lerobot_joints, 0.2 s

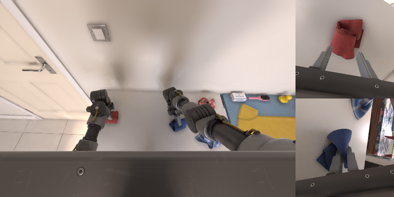R joints 35 -6 -18 23 -8 -105 -90, 402 -205 802, -67 -32 -67, -61 -28 74, 11. L joints 7 1 -9 90 20 -96 89, 453 243 846, 0 0 -100, 98 17 0, 60. Torso joints 940. Base. Head 0 60. Camera 117 0 1619, 50 0 -87, 0 -100 0
{"right_j1.pos": 34.7, "right_j2.pos": -6.3, "right_j3.pos": -17.6, "right_j4.pos": 22.7, "right_j5.pos": -8.3, "right_j6.pos": -105.2, "right_j7.pos": -90.2, "right_grip.pos": 10, "left_j1.pos": 6.7, "left_j2.pos": 1.1, "left_j3.pos": -8.7, "left_j4.pos": 89.6, "left_j5.pos": 19.9, "left_j6.pos": -96.2, "left_j7.pos": 88.7, "left_grip.pos": 55, "t1.pos": 939.7, "forward.pos": 0.0, "left.pos": 0.0, "turn_left.pos": 0.0, "pan.pos": 0.0, "tilt.pos": 59.9}

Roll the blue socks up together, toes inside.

{"right_j1.pos": 34.7, "right_j2.pos": -6.4, "right_j3.pos": -17.7, "right_j4.pos": 22.6, "right_j5.pos": -8.6, "right_j6.pos": -105.2, "right_j7.pos": -90.4, "right_grip.pos": 6, "left_j1.pos": 6.7, "left_j2.pos": 1.1, "left_j3.pos": -8.6, "left_j4.pos": 89.6, "left_j5.pos": 19.9, "left_j6.pos": -96.2, "left_j7.pos": 88.6, "left_grip.pos": 55, "t1.pos": 939.7, "forward.pos": 0.0, "left.pos": 0.0, "turn_left.pos": 0.0, "pan.pos": 0.0, "tilt.pos": 59.9}
